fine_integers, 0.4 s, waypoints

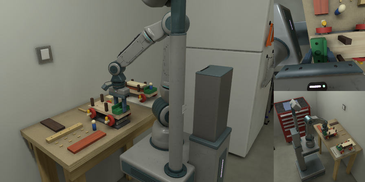R 327 32 101, 0 0 -100, 100 0 0, 44. Base. Camera -415 744 575, 62 -71 -35, -76 -64 -5
32704,3229,10103,-22214,-22198,76,4400,0,0,0

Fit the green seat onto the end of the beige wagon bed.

32716,3238,9710,-22155,-22272,5,3407,2,1,-1
